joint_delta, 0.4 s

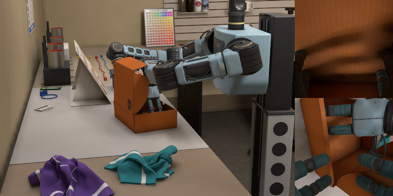R joints 50 47 -40 83 109 -100 -77, 462 -191 112, -28 68 -68, -19 65 73, 37, tips 19 -27 111, 19 26 111, -19 26 110, -19 -26 111. L joints 75 -9 -91 77 -105 88 16, 372 -138 14, 0 0 -100, 34 -94 0, 112, tips 19 66 131, 19 -67 131, -19 -67 131, -19 66 132. Torso joints 649. Base. Camera 458 1659 575, -4 -96 -26, -100 4 -2

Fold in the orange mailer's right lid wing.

R481502504554493547563501t500500500i500500500m500502501r500500500 L493499493492497493495500t499499501i500503501m500504501r500499500 T499 B500500500
